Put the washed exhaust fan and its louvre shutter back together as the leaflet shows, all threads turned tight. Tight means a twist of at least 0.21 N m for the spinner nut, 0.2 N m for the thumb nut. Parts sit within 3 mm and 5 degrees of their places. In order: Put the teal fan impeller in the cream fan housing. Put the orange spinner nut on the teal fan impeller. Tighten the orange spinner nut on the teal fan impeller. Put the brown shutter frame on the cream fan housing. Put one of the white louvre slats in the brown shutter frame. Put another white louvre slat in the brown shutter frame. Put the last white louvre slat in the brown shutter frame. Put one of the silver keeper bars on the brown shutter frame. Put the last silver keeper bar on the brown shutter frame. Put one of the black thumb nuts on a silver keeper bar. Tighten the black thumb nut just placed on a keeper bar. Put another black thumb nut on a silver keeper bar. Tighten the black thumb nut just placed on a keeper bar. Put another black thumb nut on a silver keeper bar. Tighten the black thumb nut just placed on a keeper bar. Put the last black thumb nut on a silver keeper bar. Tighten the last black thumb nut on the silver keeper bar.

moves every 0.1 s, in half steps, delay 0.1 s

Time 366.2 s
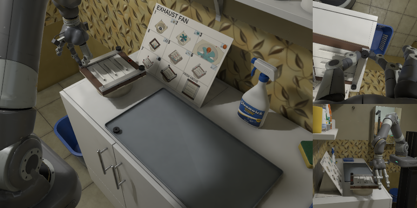C545 R417668487497600502429496571021t500477675i530608669m500521678r470607670e430550400

R500498497500602500500i500492504r500494503e458492496
R500500497500602500500i500493504r500500499
R499500498499604498500r500500499
R500498500499602498500i500496503r500497501
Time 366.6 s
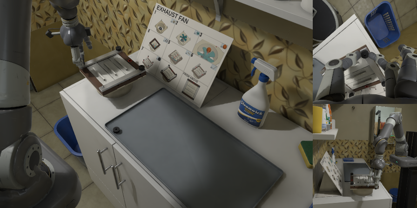C545 R417667487500600503511497599021t500477675i530599674m500521678r470603673e420549399

R500500500500602500500i500496502r500493503
R499500498500602500500
R500498497500602500500r500495502
R500500500500602500500
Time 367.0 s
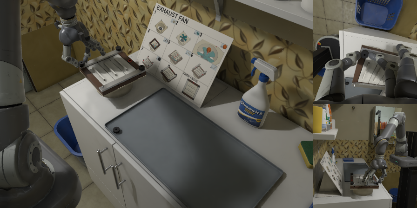C545 R417667487502600502578497562020t500476675i530595676m500520678r470596675e412549400

R500500500500602500500
R500498500500602500500
R500498500500602500500
R500500500499604498500
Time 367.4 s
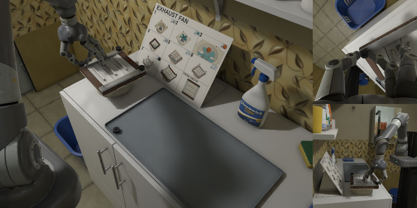C545 R417667487503600500599497488020t500476676i530595676m500520678r470594676e405551401

R500500500499602498500
R500498500502602499500
R500498500502602499500
R500500500500602500500
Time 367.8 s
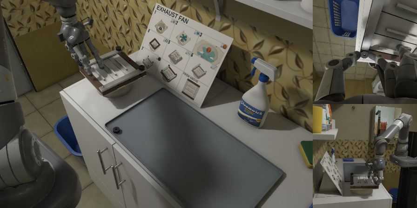C545 R417667487502600498569497427020t500476676i530595676m500520678r470594676e400553402

R500500500500602500500
R501500502500602500500
R501498502500602500500
R501498502500574500500
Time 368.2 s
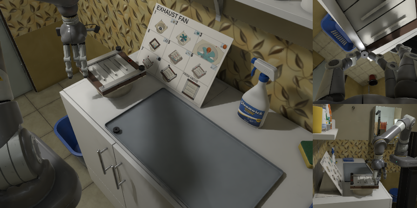C545 R417667487499600497487497401021t500476675i530595676m500520678r470594676e391557403

R500500500500532500500
hold
hold
R500498500t500503499m500493497
R501496502t500501500m500498500
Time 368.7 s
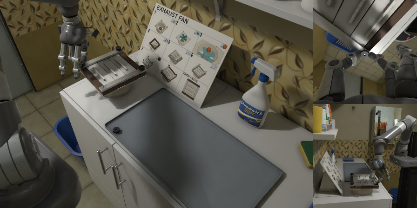C545 R417667487499600497473497404020t500476675i530595676m500520678r470594676e390558403

R501492502t500499500m500501500
R502490499500498500500t500497500m500502500
R502490499499488498500t500496500m500503499
R500492500499472498500t500494500i500505497m500507500r500506498
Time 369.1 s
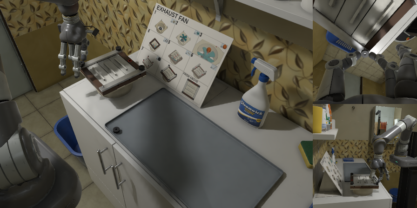C545 R417666487499600497473497404022t500476676i530595676m500522678r470594676e390557403

R498496501500440500500t500496500i500516491m500506500r500515492
R499500498500410500500t500497500i500517491r500517491
R502500499500398500500i500522487r500516490
R500498500500396500500i500516489r500515489
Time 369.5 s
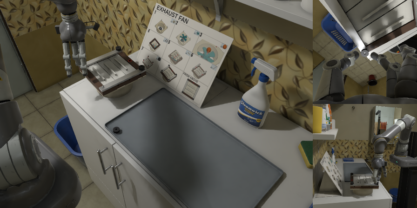C545 R417665487501600497527496404034t500471676i530610668m500528678r470609669e396555402

R499500498500394500500i500511491r500513490
R499500498498394501500i500506495
R500500500498394501500r500505496
R500500500500396500500
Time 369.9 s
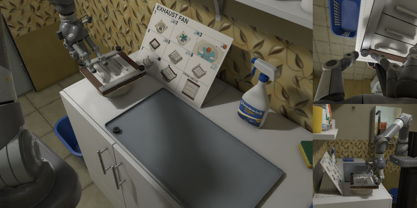C545 R417665487504600498589496454035t500470676i530624658m500528678r470623658e402552401

R500498497501396502500r500501499
R500498497501396502500
R502500499500396500500
R500500500500396500500
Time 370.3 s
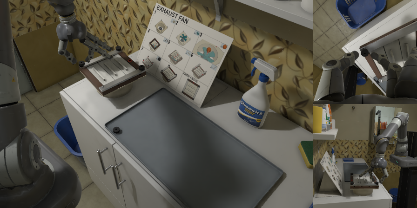C545 R417665487503600502595496532035t500470676i530624657m500528678r470624657e410549399

R500500500498394501500
R502498499498394501500
R502498499500396500500
R502500499500396500500
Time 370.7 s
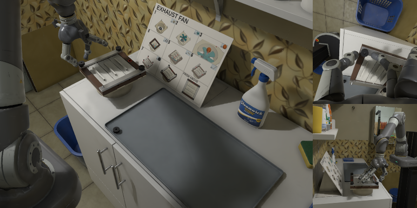C545 R417665487502600503541497591035t500470676i530624657m500528678r470625657e418548399

R502500499500398500500
R503500500500400500500
R500500500500400500500
R500500500498402501500
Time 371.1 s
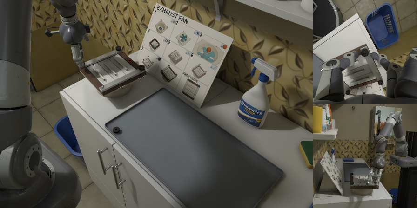C545 R417665487499600504464496593035t500470676i530624657m500528678r470625657e425548399

R500504500498422501500
R503510500500448500500t500502500m500497500
R500512500500470500500t500510500m500494500
R500508500500484500500t500506500
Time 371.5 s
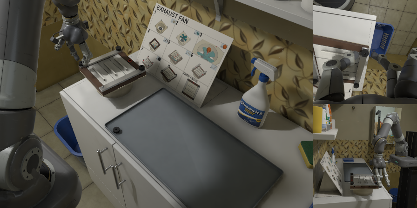C545 R417667487498600502422497563033t500471676i530624657m500527678r470625657e430550400

R500504500500492500500m500494500
R499502498500500500500t500504500m500494500
R499500498500536500500t500502499m500496498r500499501
R499500498500578500500t500505498i500496503m500492497r500493506
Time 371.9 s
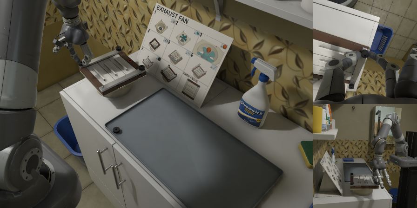C545 R417667487497600502421497562022t500477676i530624657m500522679r470625657e429550400

R500500500500598500500t500505498i500491507
R500500500500602500500t500506498m500491497r500492506
R500500500500604500500i500492506r500492506
R500498500502604499500i500492506r500492506
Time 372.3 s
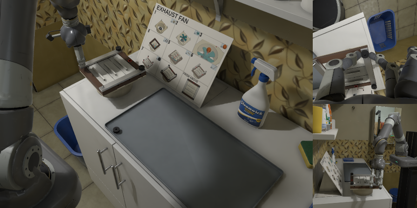C545 R417667487499600503474497597020t500477675i530617663m500521678r470618662e424549400

R500498500502602499500i500492505r500492505
R500500500500602500500i500492505r500492505
R500500500500602500500i500492505r500492505
R500500500500602500500i500492505r500492505
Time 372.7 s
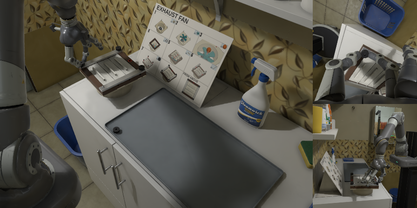C545 R417667487502600502559497581020t500477675i530607670m500521678r470607670e414549400

R500500500502602499500i500492505r500492505e458506503
R500500500502604499500
R500498500500604500500
R500498500500602500500
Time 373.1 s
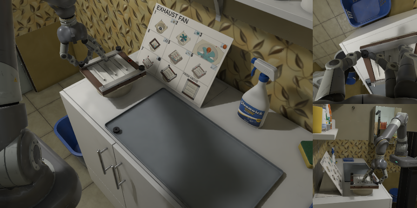C545 R417667487504600501597496524020t500477675i530600675m500521678r470600675e407550400

R500500500500602500500
R500500500500602500500
R501500502500602500500
R501500502499602498500
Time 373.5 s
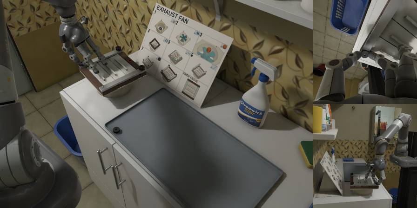C545 R417667487502600498580497440020t500477675i530598675m500521678r470598675e399554402

R502500499500604497500
R502500499502602499500
R502498499500602500500
R503500500500600500500
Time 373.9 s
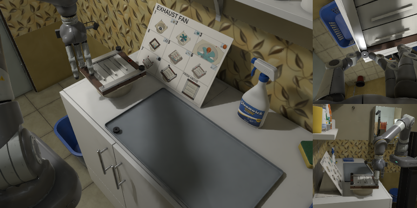C545 R417667487500600497513497401020t500477675i530598675m500520678r470598675e392557403

R500500500500566500500
R502498499500526500500
hold
R500500500
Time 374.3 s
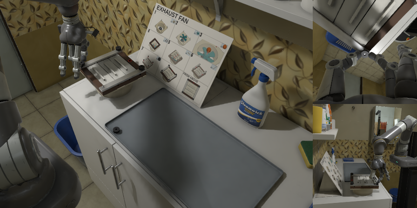C545 R417667487499600497472496404020t500478675i530598675m500521678r470598675e390558404

Rt500505499i500499500m500494498
Rt500502499m500497499
R502498499t500499500i500501500m500501500
R502494499t500498500i500501500m500502500
R500490500500498500500t500497500m500503500
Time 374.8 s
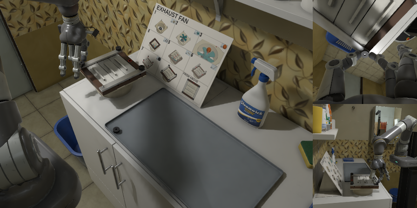C545 R417667487499600497473497404022t500476675i530599675m500522678r470598675e390558403

R500490500500490500500t500496500m500504500
R499492498500478500500t500495500i500511493m500505500r500512493
R500494500500448500500t500495500i500518488r500519488
R500498500500414500500i500519487r500520487
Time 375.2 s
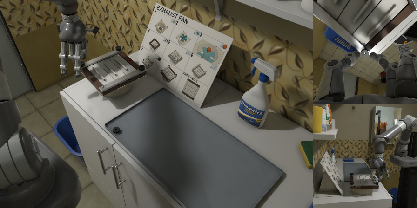C545 R417665487500600497494497400031t500472676i530607670m500527678r470608670e392556403

R500500500500398500500i500515489
R500500500500396500500i500510492m500501500r500509492
R499498498500396500500i500507495r500506495
R499500498500396500500
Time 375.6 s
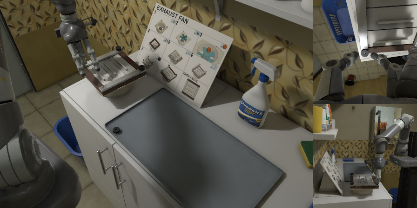C545 R417665487503600497567496426034t500470676i530622659m500528678r470622659e398553402

R500500500500396500500i500502498
R502500499500396500500r500501499
R500498500500398500500
R499498498500396500500
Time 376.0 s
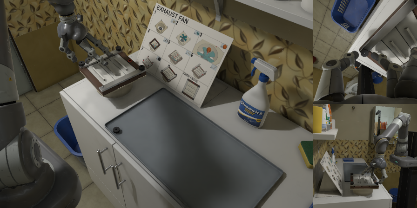C545 R417665487504600500600496497035t500470676i530624657m500528678r470624658e405550400

R500500497498396501500
R502500499498396501500r500502498
R502500499500396500500
R502498499500396500500
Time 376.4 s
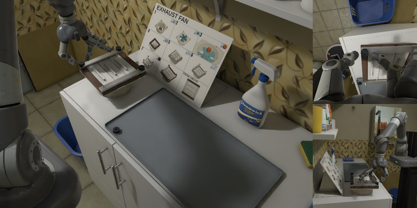C545 R417665487503600503571496570035t500470676i530624657m500528678r470623659e413548399

R502498499500398500500
R500500500498398501500
R500500500498396501500
R503500500500396500500
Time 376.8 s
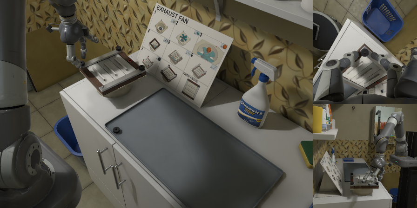C545 R417665487500600503499497600035t500470676i530624657m500528678r470623659e420548399

R502500499500398500500
R500500500500400500500
R501500502500402500500
R503500500498402501500
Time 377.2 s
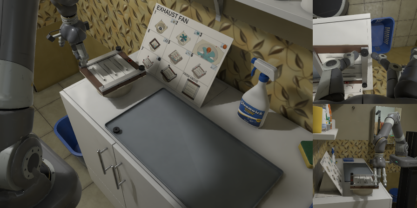C545 R417665487498600503429497570035t500470676i530624657m500528678r470623659e428549399

R502500499498400501500
R500500500500402500500
R498500501500402500500
R500500500500400500500
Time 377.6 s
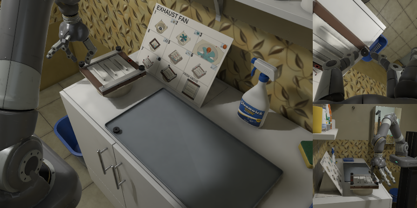C545 R417665487497600500400497501035t500470676i530624657m500528678r470623659e434552400

R501500502500400500500
R500500500500398500500
R500504500500410500500
R501508502500438500500
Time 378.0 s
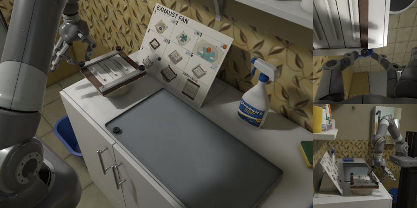C545 R417665487497600498421497438035t500470676i530624657m500528678r470623659e439554401

R500510500500462500500t500507500m500493500r500502498
R500510500499478498500t500501500m500498500
R500506500500488500500t500504499i500497503m500494498r500499500
Rt500504500i500501500m500495500r500502498
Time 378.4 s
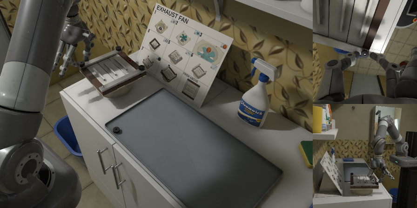C545 R417667488498600497442497419028t500473675i530624657m500524678r470621660e441556403

R500500497500520500500m500496500r500503497
R500498500500562500500m500502501
R500500500500592500500t500504500
R502500499500602500500t500501500i500499501m500496499
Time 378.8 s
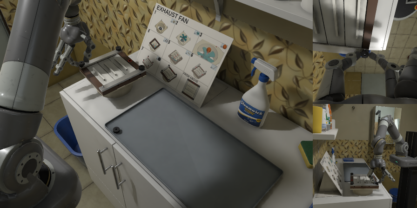C545 R417667487497600498420497440023t500476676i530625657m500523678r470620661e440555402

R500500497500604500500t500503498i500495504m500490497r500501499e468482492
R499498498500602500500t500504498i500493506m500489497r500496504
R500498500500602500500t500505498i500493506r500493506
R502500499500602500500i500492506m500493498r500492506
